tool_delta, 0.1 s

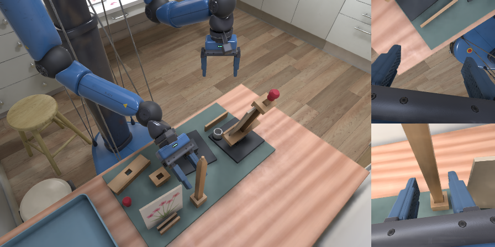R 26 611 293, 58 46 -67, -76 0 -65, 46. L 117 522 648, 7 99 -9, -99 8 10, 94. Base. Camera 1542, 0 78 63, 100 0 0

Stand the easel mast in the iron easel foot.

R500500515500500500500 L500500500 B500500500
